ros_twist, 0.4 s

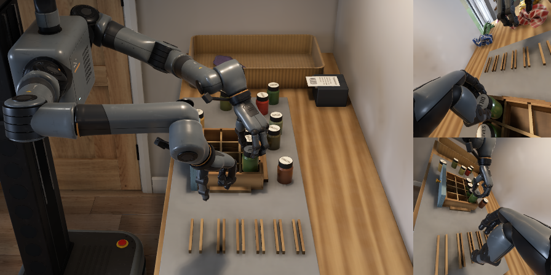R 547 -439 184, 1 0 -100, 63 77 0, 49, tips 17 14 124, 27 79 125, 6 79 125, -13 40 67. L 636 -189 129, 1 -1 -100, -67 74 -1, 32, tips 16 -22 123, 26 -70 125, 6 -70 125, -13 -42 57. Camera 599 -1515 1034, -5 84 -55, 100 5 -2

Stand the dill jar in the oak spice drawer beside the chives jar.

right_twist: {linear: {x: 0.000, y: 0.000, z: 0.000}, angular: {x: 0.00, y: 0.00, z: 0.00}}
right_gripper: {position: 0.049}
right_thumb: {thumb_x: 0.000, thumb_y: 0.000, thumb_z: 0.000}
right_index: {index_x: 0.000, index_y: 0.000, index_z: 0.000}
right_middle: {middle_x: 0.000, middle_y: 0.000, middle_z: 0.000}
right_ring: {ring_x: 0.000, ring_y: 0.000, ring_z: 0.000}
left_twist: {linear: {x: 0.001, y: 0.000, z: -0.083}, angular: {x: 0.01, y: 0.01, z: 0.00}}
left_gripper: {position: 0.017}
left_thumb: {thumb_x: 0.000, thumb_y: 0.000, thumb_z: 0.000}
left_index: {index_x: 0.000, index_y: 0.000, index_z: 0.000}
left_middle: {middle_x: 0.000, middle_y: 0.000, middle_z: 0.000}
left_ring: {ring_x: 0.000, ring_y: 0.000, ring_z: 0.000}
